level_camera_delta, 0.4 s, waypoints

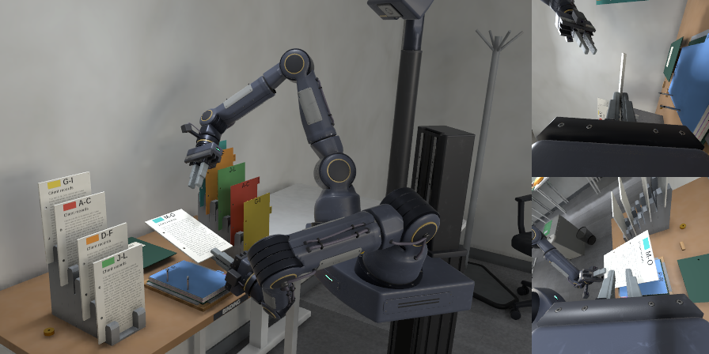R -189 437 1472, -16 69 -71, -76 37 53, 18. L -116 597 1332, -78 -32 54, -27 95 18, 3. Base. Camera 746, 1 27 96, 100 -4 0

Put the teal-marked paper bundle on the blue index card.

R520547490524498526500 L516548537481500472497 B500500500
